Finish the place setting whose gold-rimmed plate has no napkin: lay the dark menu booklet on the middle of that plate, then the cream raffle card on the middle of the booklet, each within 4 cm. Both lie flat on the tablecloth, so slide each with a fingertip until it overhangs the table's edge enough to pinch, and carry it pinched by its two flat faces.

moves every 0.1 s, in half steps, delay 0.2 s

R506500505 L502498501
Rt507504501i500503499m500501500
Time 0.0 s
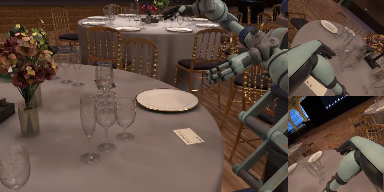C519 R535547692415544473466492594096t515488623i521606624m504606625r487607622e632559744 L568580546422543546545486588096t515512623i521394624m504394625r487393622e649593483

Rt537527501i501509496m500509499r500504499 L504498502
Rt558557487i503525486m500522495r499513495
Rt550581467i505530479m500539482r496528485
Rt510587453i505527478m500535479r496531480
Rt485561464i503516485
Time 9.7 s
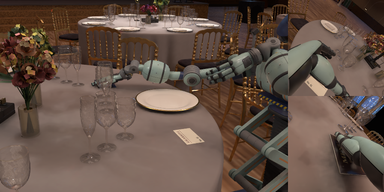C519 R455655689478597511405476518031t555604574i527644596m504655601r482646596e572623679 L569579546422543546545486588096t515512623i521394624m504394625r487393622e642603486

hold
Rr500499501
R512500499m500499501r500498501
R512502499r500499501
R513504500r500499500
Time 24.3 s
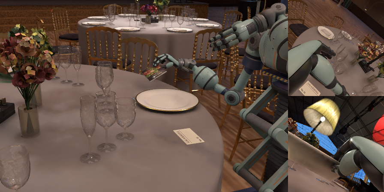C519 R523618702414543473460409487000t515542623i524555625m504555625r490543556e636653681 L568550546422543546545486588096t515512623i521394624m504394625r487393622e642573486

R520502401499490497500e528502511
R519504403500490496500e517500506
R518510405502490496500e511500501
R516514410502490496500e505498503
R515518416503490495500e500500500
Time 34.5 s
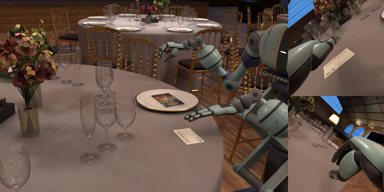C519 R533609717443582503418443503021t515528625i523564625m506565626r490540566e638641710 L568641545463593495592537512028t555396574i526359601m505347602r482355597e672644515

hold
hold
hold
L504496502
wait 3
L494504508500500496500
L483512516502502490500
L472518527502502486500
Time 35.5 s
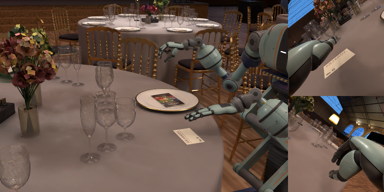C519 R533609717443582503418443503021t515528625i523564625m506565626r490540566e638641710 L568641546463593495592537512029t555396574i526359600m505347602r482355597e672644515

L464524534502502481500
L459524536503502479500
L461524535503504479500
L471520528501502485500
L479512521501502489500
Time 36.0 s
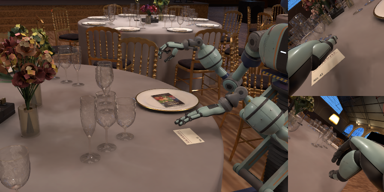C519 R533609717443582503418443503021t515528625i523564625m506565626r490540566e638641710 L559648553479598498597521512029t555396574i526359600m505347602r482355597e657642523

L490504511
L498500504
hold
hold
hold
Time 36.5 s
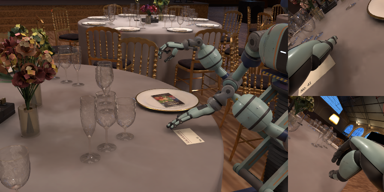C519 R533609717443582503418443503021t515528625i523564625m506565626r490540566e638641710 L555651557486599499598514510029t555396574i526359600m505347602r482355597e652641525

L502500501
L502504501
L502508501
L502510501
L504510502
L504508502
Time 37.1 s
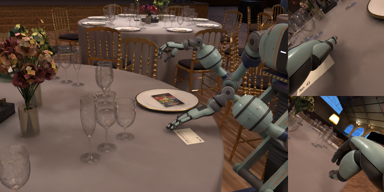C519 R533609717443582503418443503021t515528625i523564625m506565626r490540566e638641710 L555652557486599499598514510029t555396574i526359600m505347602r482355597e653641525

L502508501
L500510500
L503512499
L502496501i500498497
L502494501i500498497
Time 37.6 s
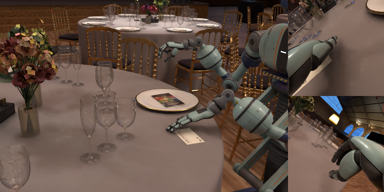C519 R533609717443582503418443503021t515528625i523564625m506565626r490540566e638641710 L555654557485599499598515510029t555396574i526358599m505346601r482355597e654642526

hold
Li501500500
Li501498497
hold
Li500497496m499501501
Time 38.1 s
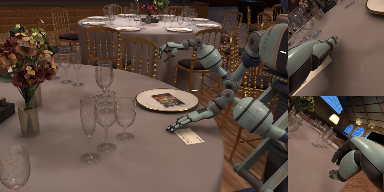C519 R533609717443582503418443503021t515528625i523564625m506565626r490540566e638641710 L555654557485599499598515510029t555396574i526358600m505346601r482355597e654642526

L502504501i500497496
L502508501i500497495
Li501497495m500502502
L503504499i501497495
Li501497494
Li501496493m500503503
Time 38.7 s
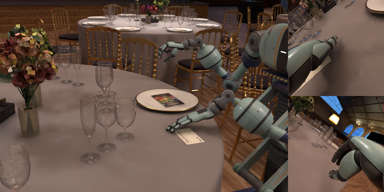C519 R533609717443582503418443503021t515528625i523564625m506565626r490540566e638641710 L555655557485599499598515510030t555396574i526357598m504345600r482355597e655642526

Li501496492m499503504
L502504501i500497496m499504504
L503506499i500501500m499504505
L505508498i499503505
L511508496
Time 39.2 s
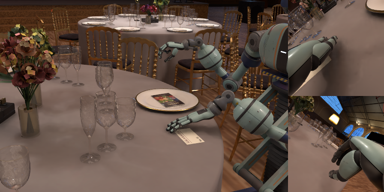C519 R533609717443582503418443503021t515528625i523564625m506565626r490540566e638641710 L555655557485599498598516510032t555396574i527353592m504345600r482355597e655642526

L522508491m499506506r500501502
L536506484i500502502m499507507r500501502
L550506475i500503503m498507508
L558508472m498506507
L561508469i500501500
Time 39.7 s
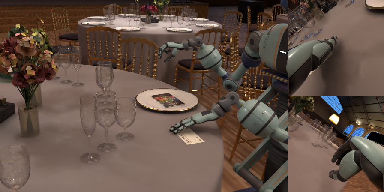C519 R533609717443582503418443503021t515528625i523564625m506565626r490540566e638641710 L560656555484599498598516509031t555396574i527356596m506345599r482354597e659643524

L563508470m498507508r500501501
L563508470i499501501m497508509
L561508469
L555508473501496494500m497509510r500502502
L546508478i499502502m497510511
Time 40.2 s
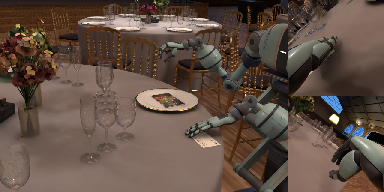C519 R533609717443582503418443503021t515528625i523564625m506565626r490540566e638641710 L575656547483599498598517509031t555396574i527356596m506344599r483354596e673645516

L535508483m496510511r499503503
L525508490i499502503m496511512
L514508493i499502503
Lm496511512
hold
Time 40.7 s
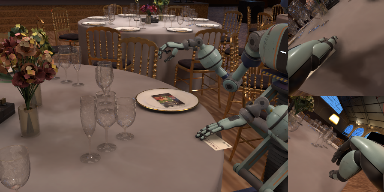C519 R533609717443582503418443503021t515528625i523564625m506565626r490540566e638641710 L583655543484599498598516510031t555396574i527356596m505345600r483355597e682645511

Lm496511511
L506508496m496510510
L505500498m496510511
L503490499m496512512r499502502
L499478502i499501501r500500501
L498468499501498498500i500499499m496510509r500499499
L505462489501500507500i501498498m498509507r501499498
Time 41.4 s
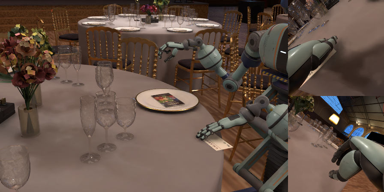C519 R533609717443582503418443503021t515528625i523564625m506565626r490540566e638641710 L583654543485599498598516510029t555396574i526358599m504347603r482357599e681644511

L514460476499500515500m501496496
L527462457499500526500m503491492r500499499
L535464446497500534500m503489490
L539464441496500536500m502494494
L536466446497502534500
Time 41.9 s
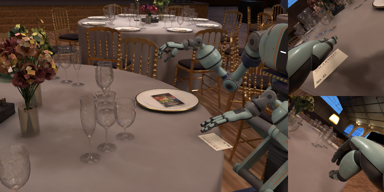C519 R533609717443582503418443503021t515528625i523564625m506565626r490540566e638641710 L585644538474597498596526510027t555396574i527356597m502353608r482356597e686642507

L529474456496502527500
L521482470498500519500
L511490485
L504498495499500502500
hold
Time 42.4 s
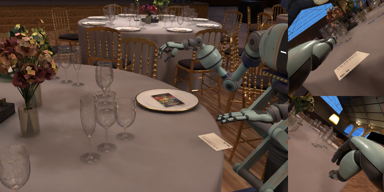C519 R533609717443582503418443503021t515528625i523564625m506565626r490540566e638641710 L592636525448586496585552508030t555396574i527356597m504347602r482355597e712635500

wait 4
L502500501
hold
L503500499
hold
hold
Lt506503502i500503503m500501501
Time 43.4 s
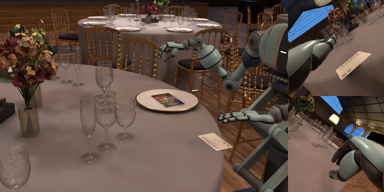C519 R533609717443582503418443503021t515528625i523564625m506565626r490540566e638641710 L592636524448586496585552507030t555396574i527356597m504347602r482355597e712635500

Lt521524515i499511512m501509508r501513511
Lt519553533i498520518m502520516r503558523
Lt492579545i498528521m502532519r506595497
Lt448590535i498527516m501533514r507585457
Lt447565517i499517508m501523507r507544447
Lt460533502m500514502
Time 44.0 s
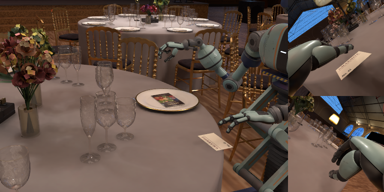C519 R533609717443582503418443503021t515528625i523564625m506565626r490540566e638641710 L592636524448586496585552507057t575445607i525378616m506367618r483416619e712635500

Lt484514497r500500492
Lt492506498r500500498
hold
hold
L502502501499500506500t499495501i500498499m500502500
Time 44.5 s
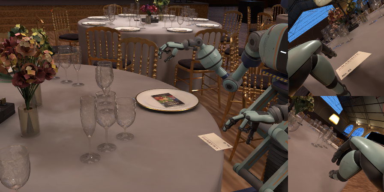C519 R533609717443582503418443503021t515528625i523564625m506565626r490540566e638641710 L592636524448586496585552507096t517511624i524399626m506393625r490460567e712635500

L503506499500502513500t499491501i500501499m500505500
L505510498499504522500t500488501i500504499m500508500
L504512497499504526500t500489500i500506499m500510500
L504516497498504528500t500489500i500506498m500511500
L504516497498504528500t500489500i500507499m500511500
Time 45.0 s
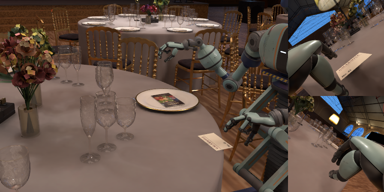C519 R533609717443582503418443503021t515528625i523564625m506565626r490540566e638641710 L592637524440580497580560506088t515503624i523402627m506398625r490460566e717636503

L503516499500506529500t500489500i500508500m500511500
L501516498500506529500t500489500i500510500m500511500
L501516498498504528500t500489500i500510500m500511500
L501514498498504528500t500490500i500511500m500511500
L501514498500504524500t500493500i500511500m500511500
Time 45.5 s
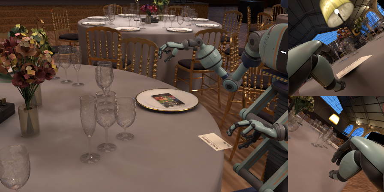C519 R533609717443582503418443503021t515528625i523564625m506565626r490540566e638641710 L591641523422562500562578502056t515486624i523415625m506416625r490460566e726641516

L498514499500504520500t500499500i500506500m500504500
L492512498499502517500t500498500i500504500m500504500
L487508500500502513500i500501500m500501500
L484506501500502509500t501487497i500506499m500507498r500500498
L484506501t500499500i501502500m500502500r499500500
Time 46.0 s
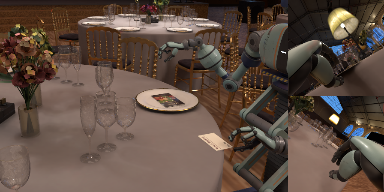C519 R533609717443582503418443503021t515528625i523564625m506565626r490540566e638641710 L590644523410544502544590499034t515477624i523428625m506428625r490460566e726646526

L482504500t500493499i500503500m500503500r500500499
L481502502t499506501i500499500m500498501r500500501
L486502502
L490502502
Li500500501
